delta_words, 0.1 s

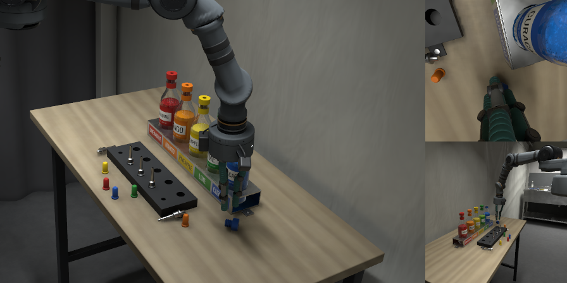R 107 817 1173, 6 100 3, 49 -5 87, 19. Camera 883, 4 49 87, 100 -9 0

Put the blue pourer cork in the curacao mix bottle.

R right 12 up 14 near 6 cw 5 open 40
